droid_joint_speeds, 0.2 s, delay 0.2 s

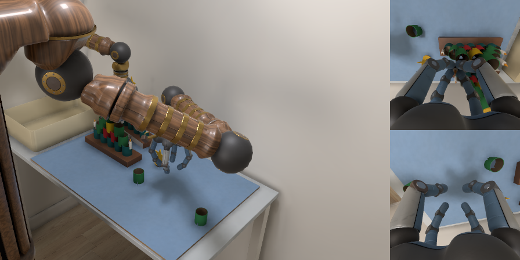R joints 58 67 -108 122 62 -88 41, 524 -195 163, 0 0 -100, 89 46 0, 56, tips 0 -38 179, 38 0 179, 0 38 179, -38 0 179. L joints 44 81 -105 116 75 -81 30, 575 134 225, -1 0 -100, -71 71 1, 9, tips 0 15 178, 14 0 177, 0 -14 178, -15 0 177. Torso joints 449. Base. Camera -380 -985 1021, 69 52 -50, 63 -77 7

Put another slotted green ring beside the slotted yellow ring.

[0.50, 0.07, -0.22, -0.01, -0.12, 0.23, -0.23, 0.71, 0.000, 0.000, 0.000, 0.000, 0.000, 0.000, 0.000, 0.000, 0.000, 0.000, 0.000, 0.000, 0.00, 0.00, 0.01, 0.00, 0.01, 0.00, 0.00, 1.00, 0.000, 0.000, 0.000, 0.000, 0.000, 0.000, 0.000, 0.000, 0.000, 0.000, 0.000, 0.000, -0.004, 0.000, 0.000, 0.00]
